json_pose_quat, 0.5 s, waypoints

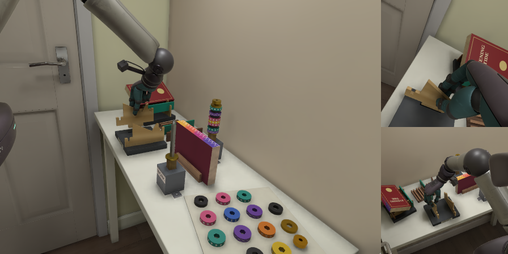R 482 249 105, -18 4 -98, -4 100 5, 1, tips 15 38 124, 24 53 126, 7 55 125, -10 43 55, -22 42 51. Camera 325 -567 414, 39 83 -40, 92 -39 8
{"arm": {"position": [0.482, 0.249, 0.105], "rotation": [0.090, 0.020, -0.995, -0.024], "gripper": 0.001, "thumb": [0.015, 0.038, 0.124], "index": [0.024, 0.053, 0.126], "middle": [0.007, 0.055, 0.125], "ring": [-0.010, 0.043, 0.055], "little": [-0.022, 0.042, 0.051]}}

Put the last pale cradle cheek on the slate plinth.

{"arm": {"position": [0.480, 0.252, 0.088], "rotation": [0.091, 0.048, -0.994, -0.021], "gripper": 0.000, "thumb": [0.017, 0.053, 0.119], "index": [0.022, 0.045, 0.123], "middle": [0.006, 0.049, 0.122], "ring": [-0.010, 0.044, 0.055], "little": [-0.021, 0.041, 0.051]}}
